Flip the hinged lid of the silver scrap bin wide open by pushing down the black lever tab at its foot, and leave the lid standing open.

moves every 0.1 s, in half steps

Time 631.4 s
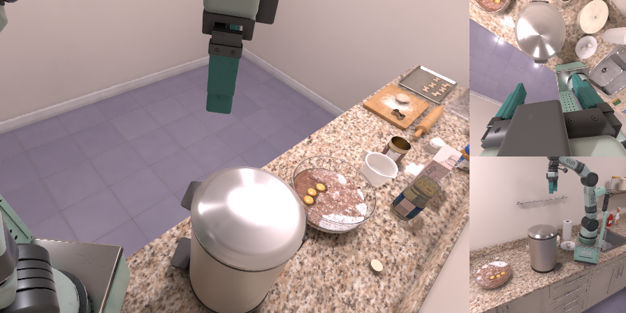C548 R502556322500600500496500400094e442537284

R500500500500500500460
R502508505500500500460
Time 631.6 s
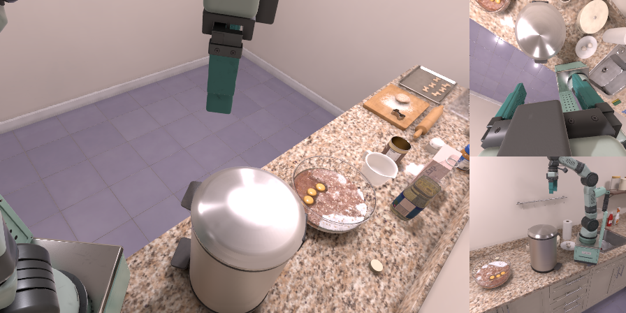C548 R502556322500600500496500400094e442537284

R503520514499498497460
R508544529495494496460
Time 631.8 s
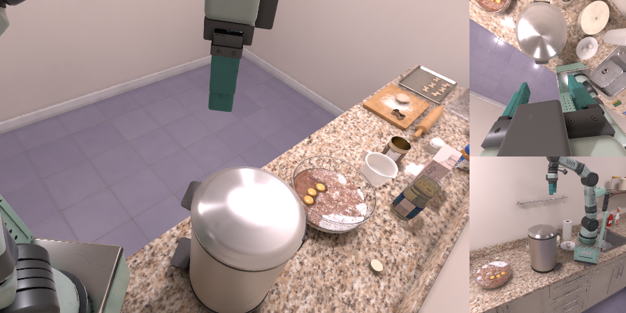C548 R502559324501600499497499400070e442537284

R510570545492492493460
R508590557490490492460
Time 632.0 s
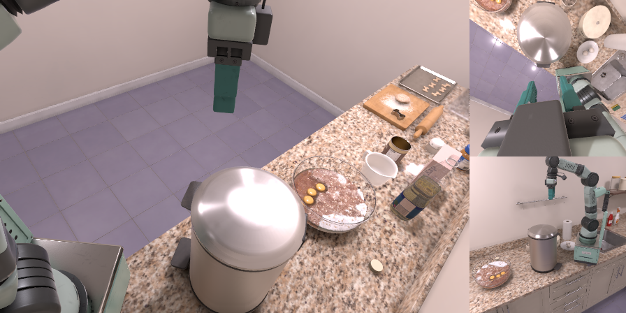C548 R504567329504600496500496400041e441537285

R502590556489490489460
R495594556489490489466
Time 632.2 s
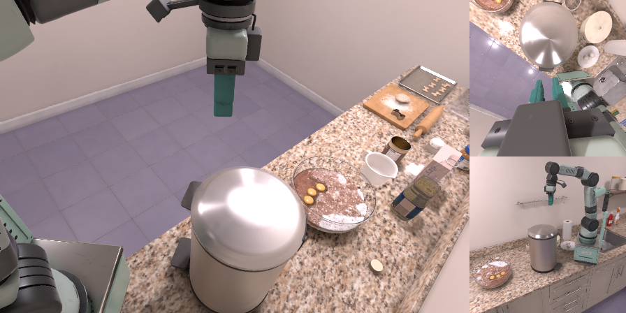C548 R504575334507600493503492400020e441537286

R490594552491490490500
R486594548491490490500
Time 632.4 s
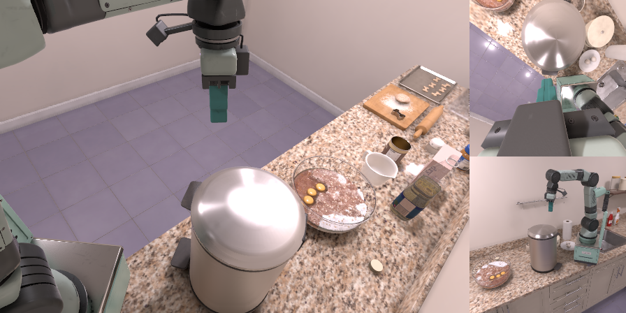C548 R503585340511599489506488401000e441537287

R480596546489490489500
R475598542489488489500
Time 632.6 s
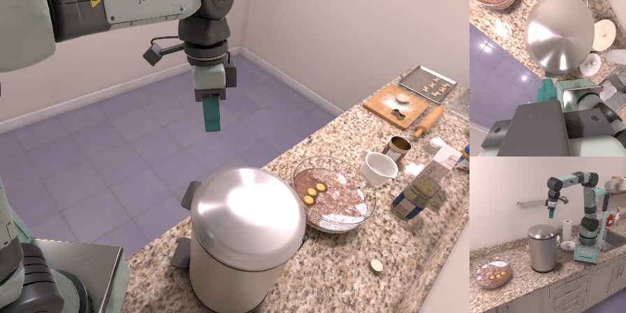C548 R501596345515598485509484402000e442538289

R473598537489488489500
R469596531489488489500
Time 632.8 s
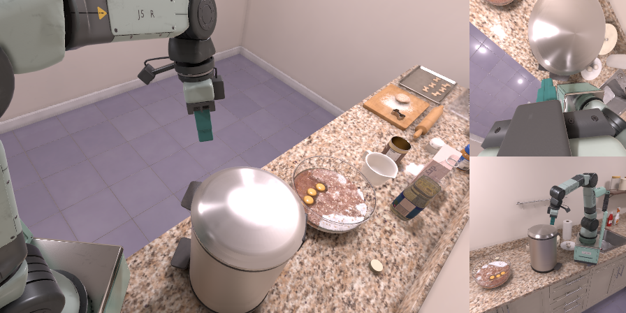C548 R497609349521596481514478403000e443538291

R466598526489490489500e517506522
R467596519491490490500e523508524
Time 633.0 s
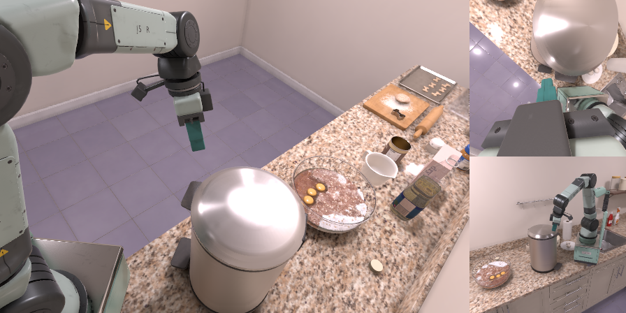C548 R494620352525594478517473405000e444539294

R464600514491488490500e526512532
R464602510489488489500
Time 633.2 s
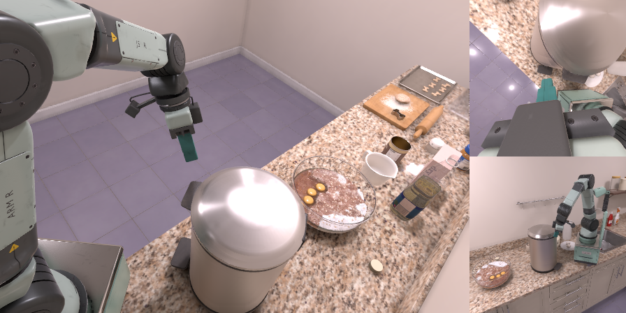C548 R490630353530592476520469407000e447540297

R466602504489488489500
R469604497489488489500
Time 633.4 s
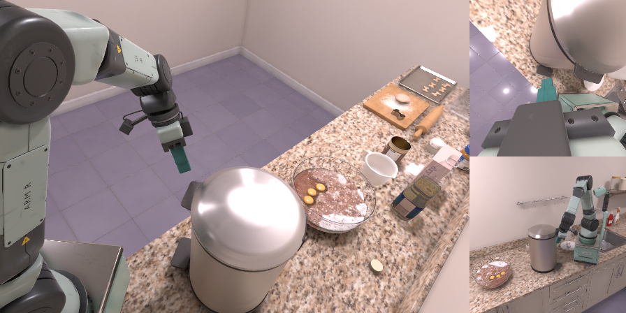C548 R486642353535590473523464409000e450542303

R474602490489490489500
R479602483488490491500
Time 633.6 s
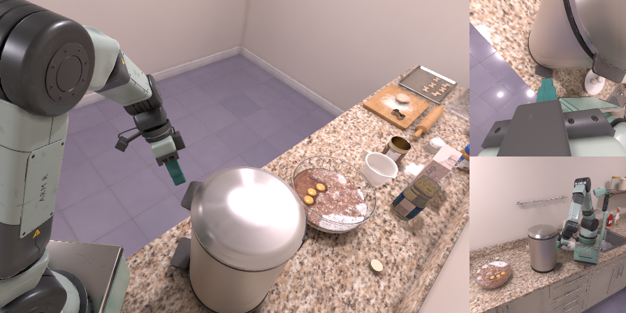C548 R484653352540587471524459412000e452545309

R485604477490488492500
R492604471491490490500
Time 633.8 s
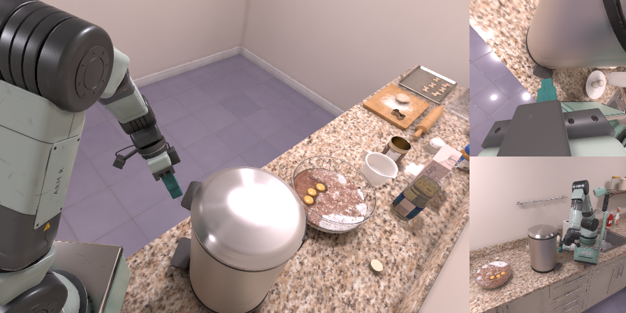C548 R482664349544584469527455415000e455549316

R499602465491490490500
R504598461490490492500
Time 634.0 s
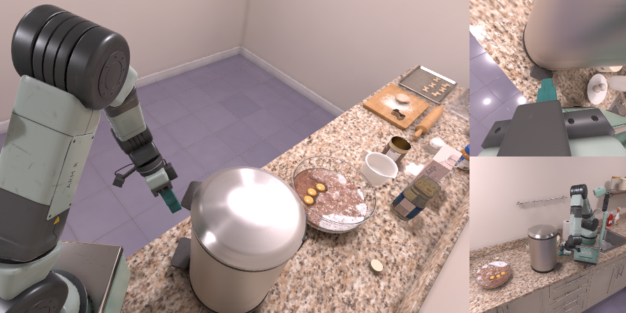C548 R482675345548582468528451417000e457554324

R512598458490490492500
R516588459492492493500
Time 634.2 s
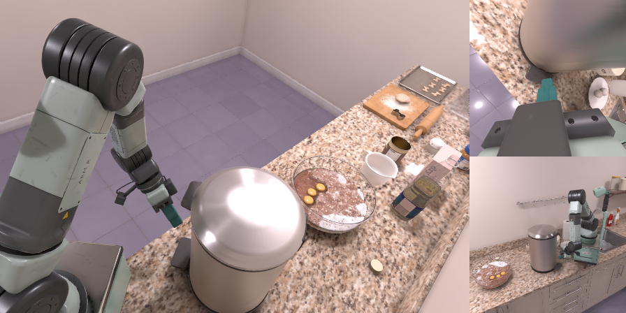C548 R484686341552579466529447420000e459561333

R517568466496494494500
R515546473497496497500
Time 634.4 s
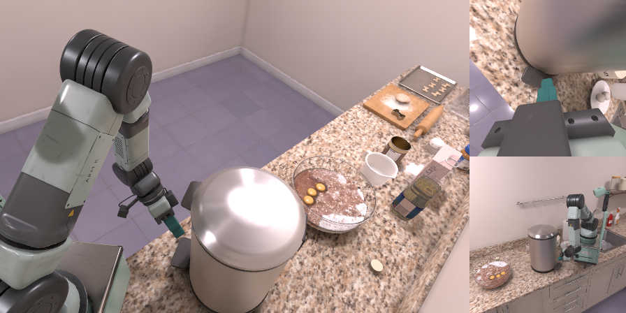C548 R486693337554577466529445422000e460567338

R509530482498496499500
R505514491498498499500
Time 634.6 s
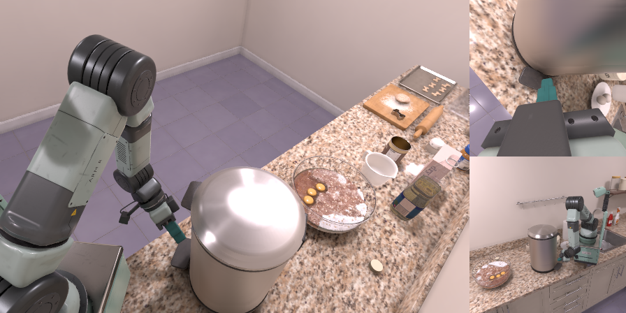C548 R487695336554577466530445422000e461570341

hold
hold
R500502500
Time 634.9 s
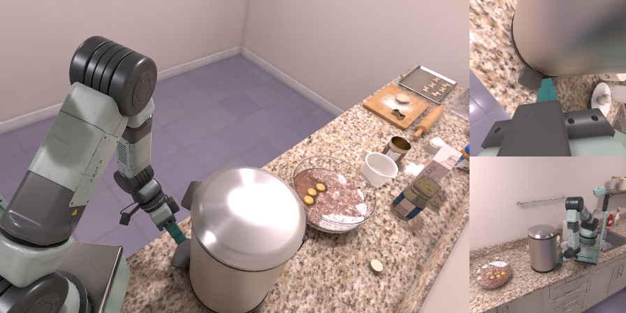C548 R487695336554577466530444423000e461570341

R503512499
R505526498
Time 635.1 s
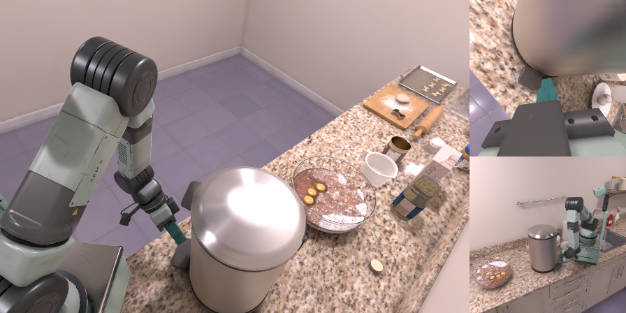C548 R487696336554577466530444423000e462571342

R508542497e517538522
R510550497
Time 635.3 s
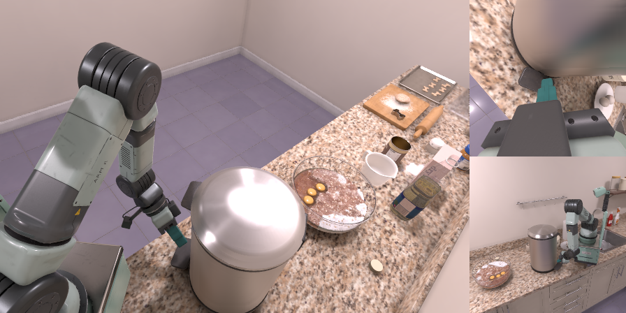C548 R488701335554577466530444423000e463575344

R508544497
R503534497
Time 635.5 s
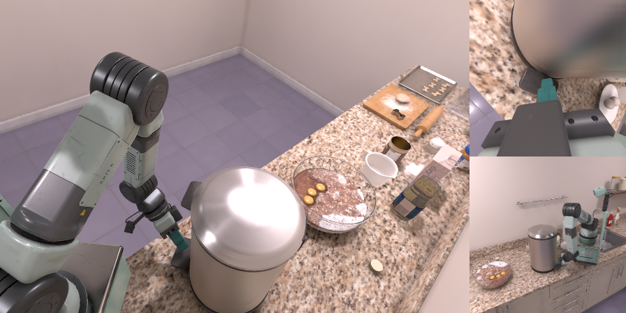C548 R489706335554577466530444423000e465580347

R500532500
R500542500
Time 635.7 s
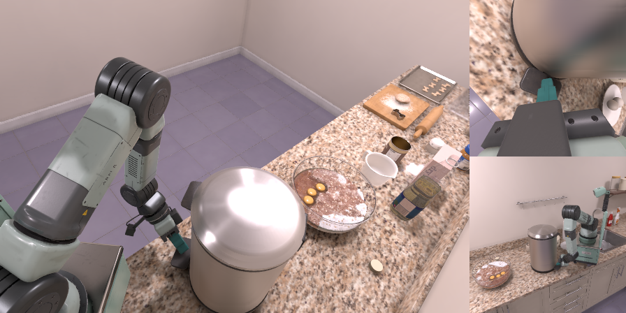C548 R489709335554577466530444423000e465583349

R500570500
R500586500
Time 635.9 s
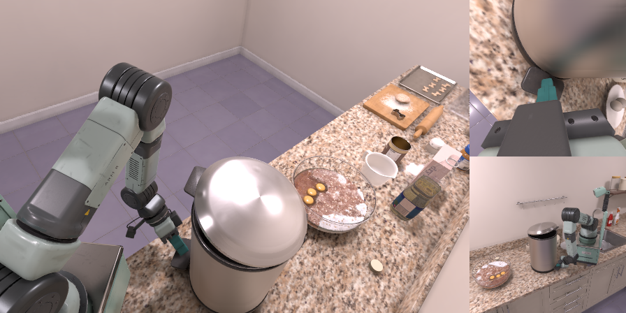C548 R489712335555576465530443423000e465588352

R500500500500500500510
R498470499502500501505
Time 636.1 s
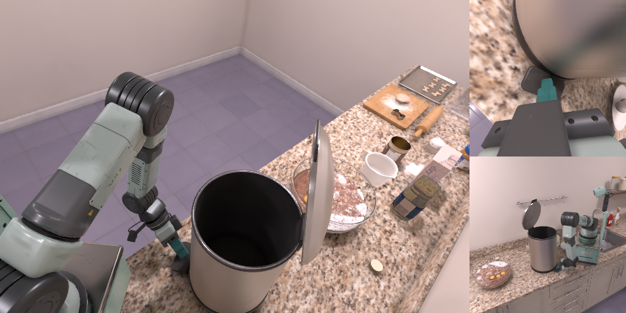C548 R489718335556575464529442424000e466592354

hold
R495470507504500501500
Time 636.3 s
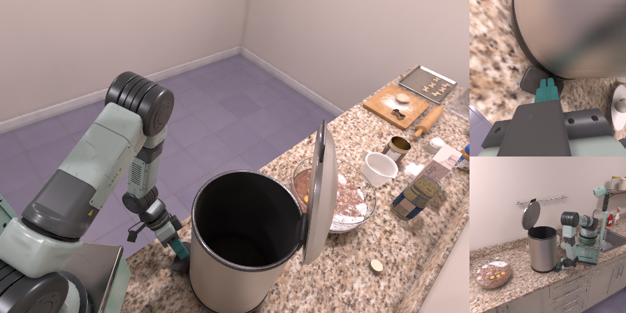C548 R489718335556575464529442424000e466593354

R498466499502500501500
R502488501
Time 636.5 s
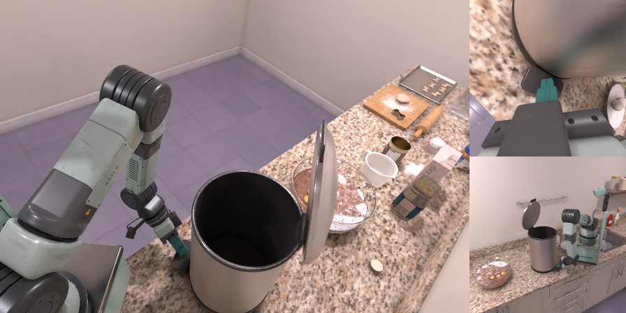C548 R489713335556575465529443423000e465588352

hold
hold
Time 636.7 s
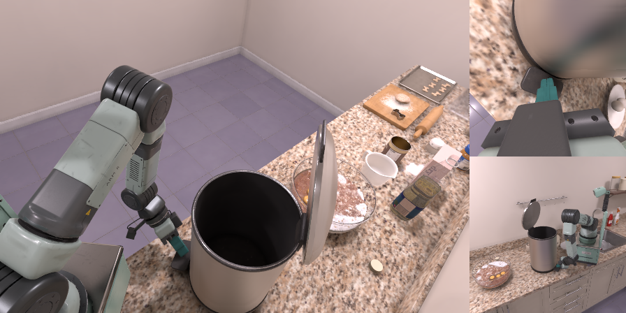C548 R489713335555575465529443423000e465588352

R498484499
R494464498500500500540
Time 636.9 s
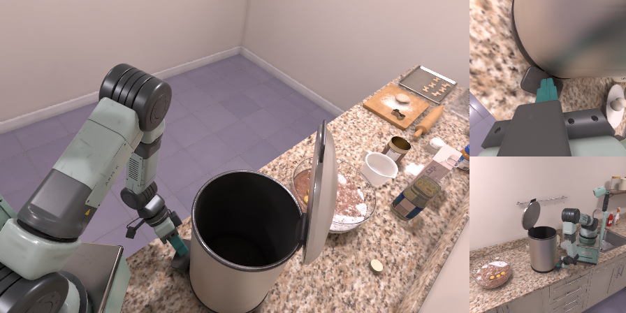C548 R489712335555575465529443423000e465587351

R480436496500500500540
R466414493500500500540
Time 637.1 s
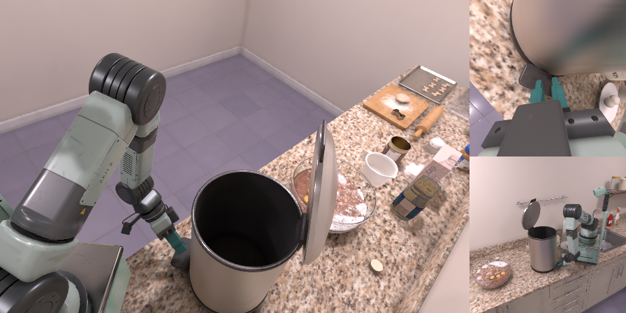C548 R486704334555576465529443423026e463581348

R450408489500500500540
R440410488500500500540
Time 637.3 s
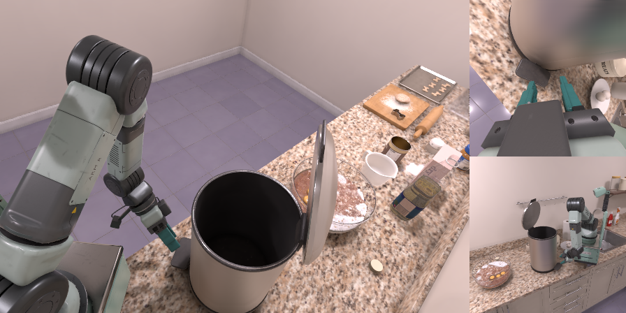C548 R480693333555576465529443423055e459571343

R439424487500500500540
R445440487498502499532
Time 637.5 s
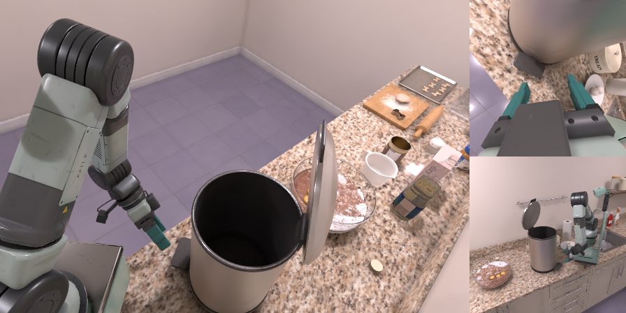C548 R474686331555576466530444423084e454563338

R457458490
R474476494
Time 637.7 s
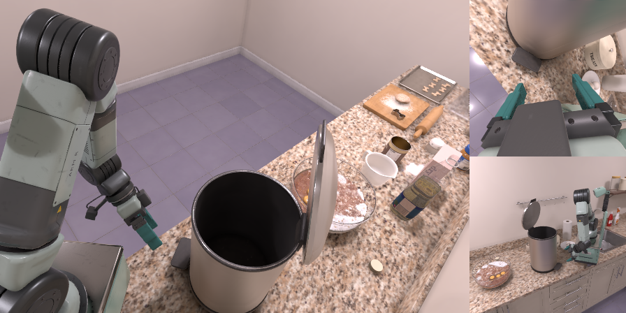C548 R470682331555575465529443423094e451559334

R486488497
hold
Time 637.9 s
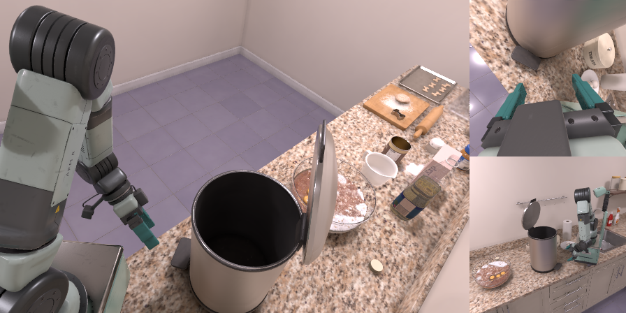C548 R469681330555575465529443423094e450558333

hold
hold
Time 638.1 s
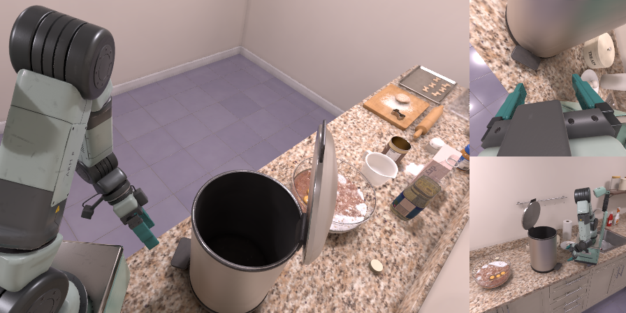C548 R469681330555575465529443423094e450558333

hold
hold
